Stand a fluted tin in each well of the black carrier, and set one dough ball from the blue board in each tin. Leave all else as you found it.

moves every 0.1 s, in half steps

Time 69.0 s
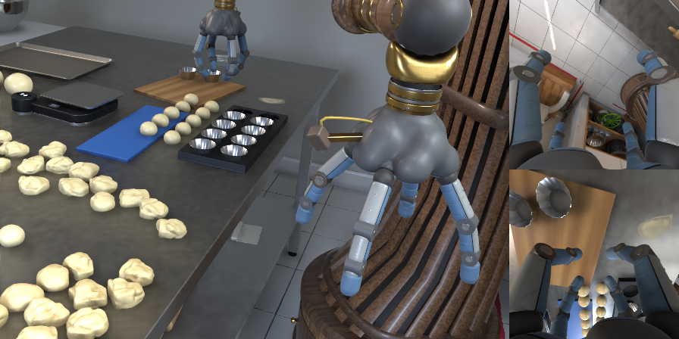C526 R487619660500600500546500411067t500456679i544500679m500543679r456500679e564537728 L551599403500600500414500550195t500610679i610500679m500390679r390500679e552533507

R479504602
R479502600
R479502598
R481502592
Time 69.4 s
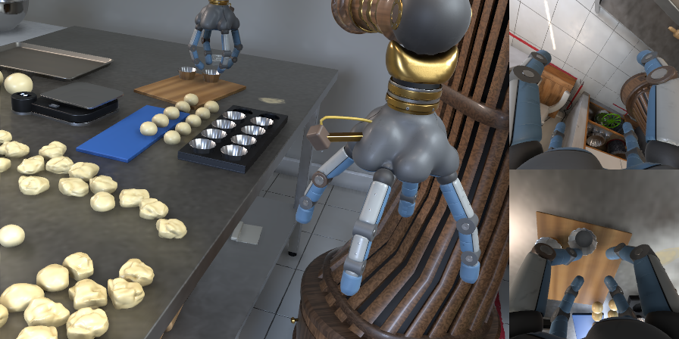C526 R482620682500600500546500411067t500456679i544500679m500543679r456500679e569531736 L551599403500600500414500550195t500610679i610500679m500390679r390500679e552533507

R487500574
R491500550
R496500524
R500498506
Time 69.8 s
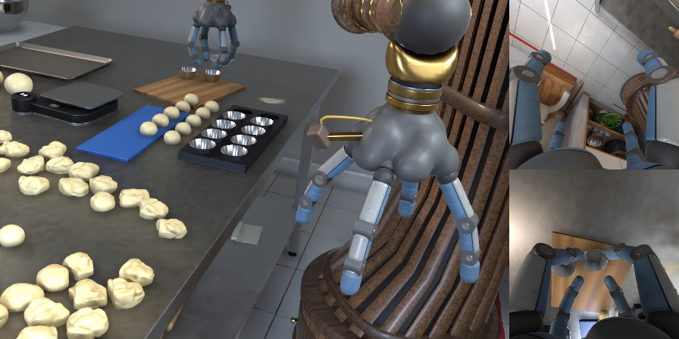C526 R480621692500600500546500411067t500456679i544500679m500543679r456500679e571528739 L551598404500600500414500550195t500610679i610500679m500390679r390500679e552533507

hold
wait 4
R502498498
hold
hold
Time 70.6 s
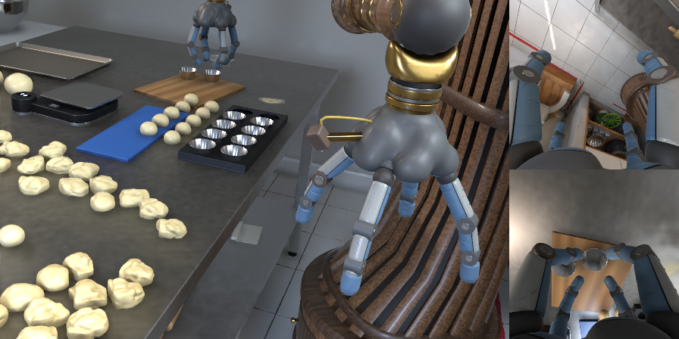C526 R480620691500600500545500411067t500456679i544500679m500543679r456500679e571528739 L551599403500600500414500550195t500610679i610500679m500390679r390500679e552533507

hold
R502516498
R502534498
R502536500
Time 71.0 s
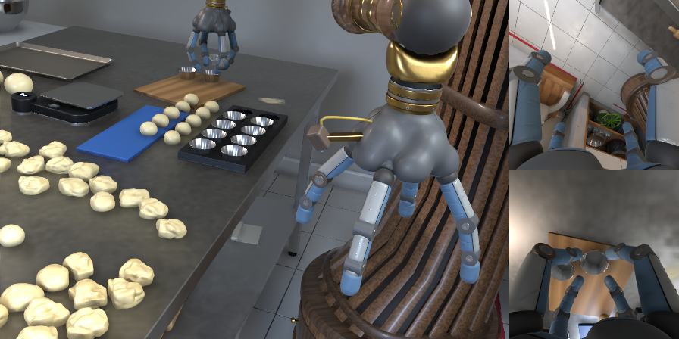C526 R480625691500600500545500411067t500456679i544500679m500543679r456500679e570529738 L551599403500600500414500550195t500610679i610500679m500390679r390500679e552533507

R502530500
R502518498500500500500
hold
hold
hold
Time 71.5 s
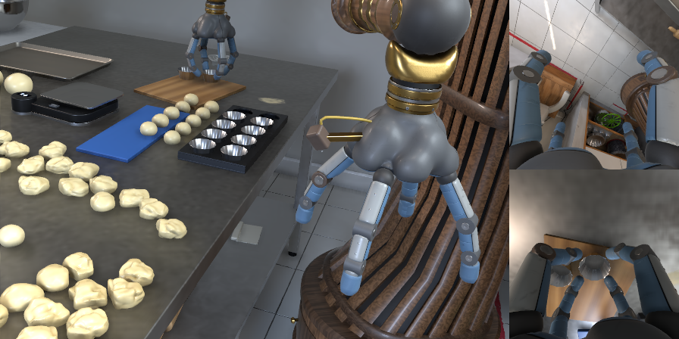C526 R480629691500600500545500411067t500456679i544500679m500543679r456500679e570531736 L551599403500600500414500550195t500610679i610500679m500390679r390500679e552533507

Rt500502501i496500500m500497500r503500500
Rt500504501i494500500m500495500r506500500
Rt500505500i494500500m500495500
Rt500506500i495500500m500495500r506500500
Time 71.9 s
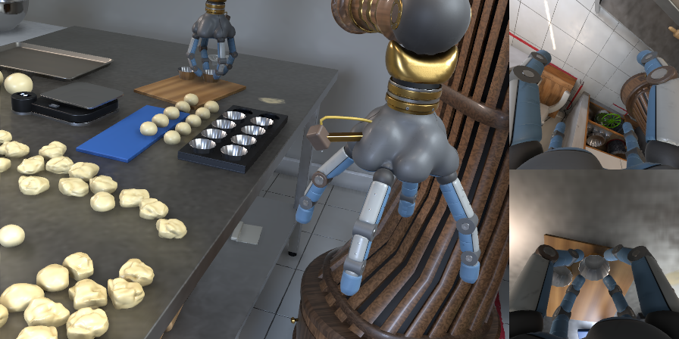C526 R480629691500600500545500411059t500461679i539500680m500539679r460500679e570531736 L551599403500600500414500550195t500610679i610500679m500390679r390500679e552533507

Rt500503498i495500498m500496498r504500498
Rt500504498i492500497m500493497r508500497
R504494500i492500496
R504474498m500495498
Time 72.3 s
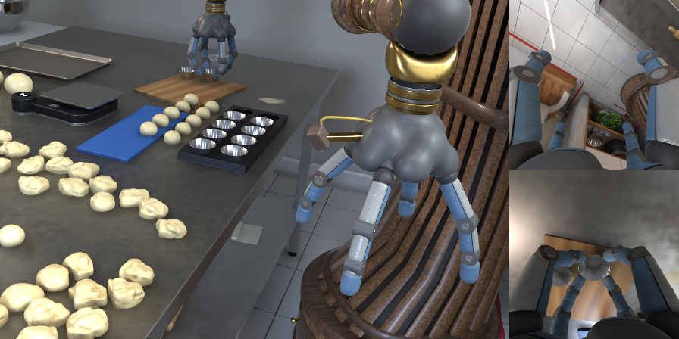C526 R480628691500600500545500411056t500462678i538499679m500538678r461499679e570531736 L551599403500600500414500550195t500610679i610500679m500390679r390500679e552533507

R506452490r507501497
R521446464
R537452437
R547468419
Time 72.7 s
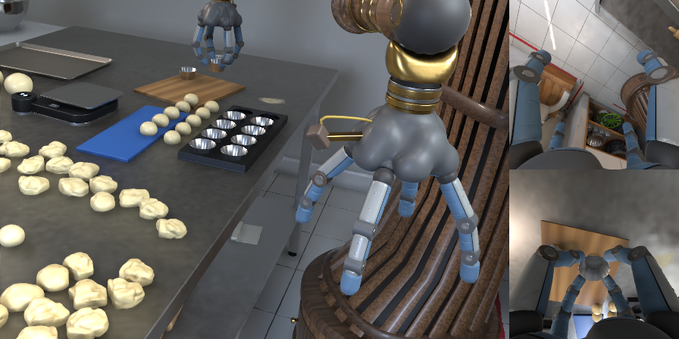C526 R485617682500600500545500411056t500463678i538499678m500538678r462500679e572529738 L551598404500600500414500550195t500610679i610500679m500390679r390500679e552533507

R553484407
R555494403
R555498403
R555500403
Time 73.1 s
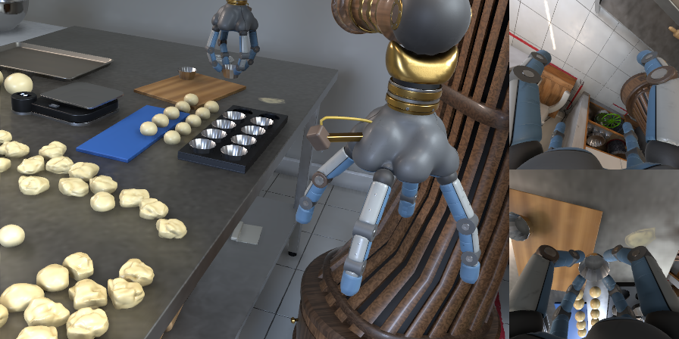C526 R497616660500600500545500411056t500463678i538499678m500538678r462500679e572535734 L551599403500600500414500550195t500610679i610500679m500390679r390500679e552533507

R555500403e489536460
R555498403e489538456
R555498403e487536454
R553500405e483536450
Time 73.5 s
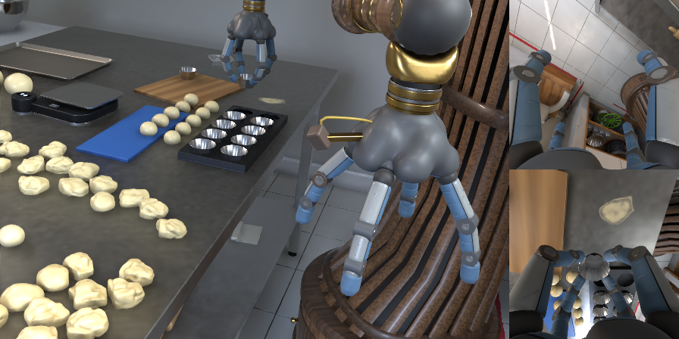C526 R509616638500600500545500411056t500463678i538499678m500538678r462500679e570542725 L551599403500600500414500550195t500610679i610500679m500390679r390500679e552533507

R555502405e483538444
R555504403e485540440
R553512407e489540438
R545530421e495534442
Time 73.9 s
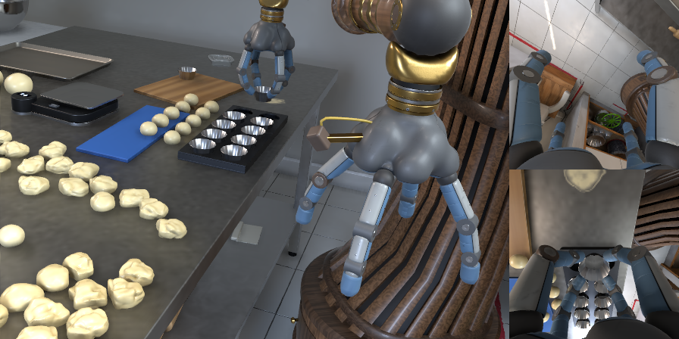C526 R520618617500600500545500411056t500463678i538499678m500538678r462500678e567551712 L551599403500600500414500550195t500610679i610500679m500390679r390500679e552533507

R537548439e499528452
R520552466e502518472
R508548492e504508488
R502526502
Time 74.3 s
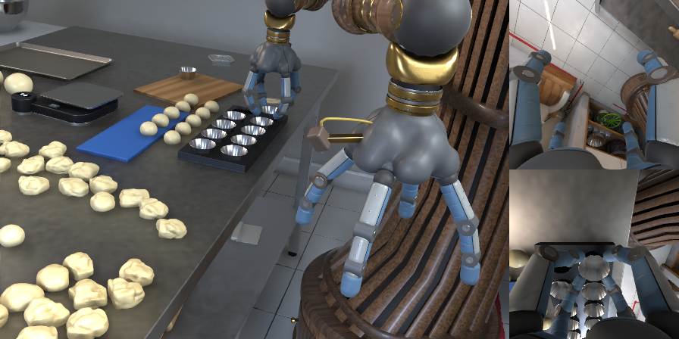C526 R524629611500600501545500411056t500463678i538499678m500538678r462500678e567555705 L551599403500600500414500550195t500610679i610500679m500390679r390500679e552533507

R502508502
Ri494501498r507500498
hold
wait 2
R500498504
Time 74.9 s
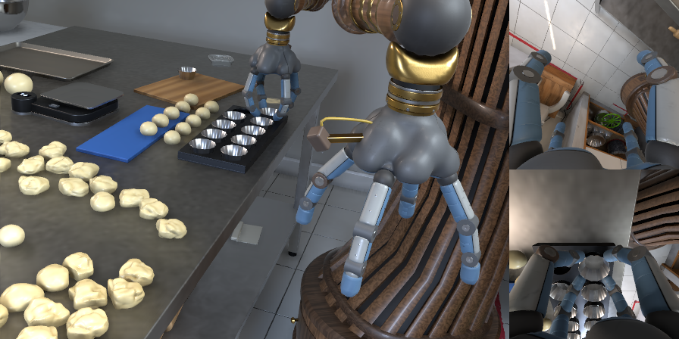C526 R524630611500600500545500411056t500463678i538500678m500538678r461499679e568555705 L551599403500600500414500550195t500610679i610500679m500390679r390500679e552533507

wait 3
R502500502t500502499i497500499m500497499r503500499
Rt500501500i499500500m500499500r501500500
Rt500499500i501500500m500501500r499500500
Rt500498500i502500500m500502500r498500500
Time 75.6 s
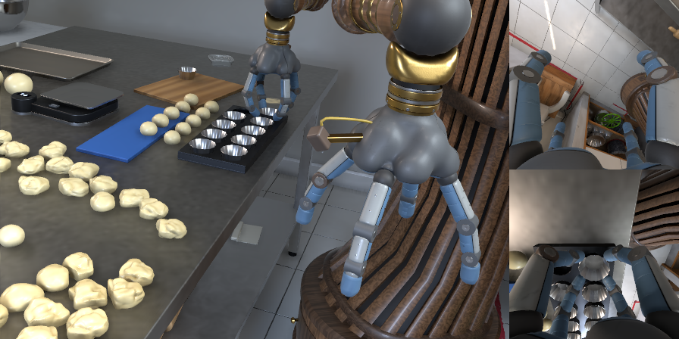C526 R524630611500600500545500411058t500462678i539500679m500539678r460499679e568555706 L551599403500600500414500550195t500610679i610500679m500390679r390500679e552533507

R502494500t500497500i502500500m500502500r498500500
R502488500t500497500i503500500m500503500r497500500
R502472502t500497500i503500500
R498456508m500503500
